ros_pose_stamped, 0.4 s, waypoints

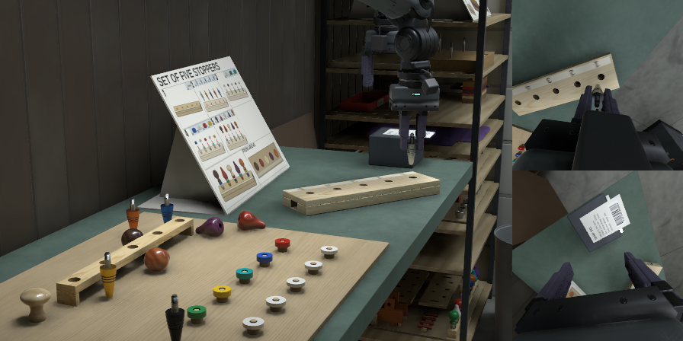R 359 -331 202, 0 0 -100, -96 27 0, 94. L 233 -105 107, 0 0 -100, -91 -42 0, 22. Base. Camera -185 1489 439, 43 -87 -23, -90 -44 -1
right_pose: {position: {x: 0.3594, y: -0.3305, z: 0.2016}, orientation: {x: 0.606, y: -0.795, z: 0.000, w: 0.001}}
right_gripper: {position: 0.0940}
left_pose: {position: {x: 0.2329, y: -0.1053, z: 0.1068}, orientation: {x: -0.842, y: 0.539, z: -0.002, w: 0.001}}
left_gripper: {position: 0.0219}
base: {forward: 0.0000, left: 0.0000, turn_left: 0.000}

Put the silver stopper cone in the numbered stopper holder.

right_pose: {position: {x: 0.3594, y: -0.3297, z: 0.2007}, orientation: {x: 0.606, y: -0.795, z: 0.000, w: -0.001}}
left_pose: {position: {x: 0.2310, y: -0.1151, z: 0.0968}, orientation: {x: -0.850, y: 0.527, z: -0.002, w: 0.002}}
left_gripper: {position: 0.0002}
base: {forward: -0.0004, left: -0.0003, turn_left: 0.000}
